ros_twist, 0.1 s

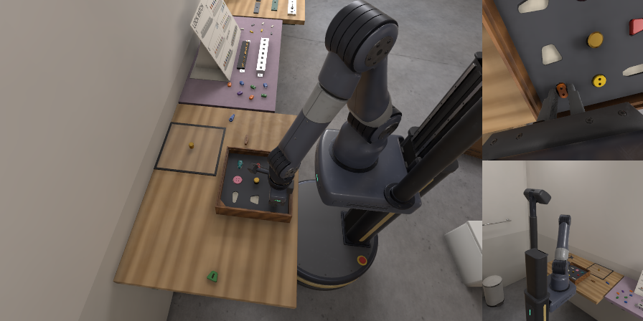R 313 178 45, 0 0 -100, -1 -100 0, 21. Base. Camera 382 596 871, 6 -56 -83, -99 -12 1

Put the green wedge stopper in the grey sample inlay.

twist: {linear: {x: 0.009, y: 0.001, z: 0.088}, angular: {x: 0.00, y: 0.00, z: 0.00}}
gripper: {position: 0.021}
cmd_vel: {linear: {x: 0.000, y: 0.000}, angular: {z: 0.00}}
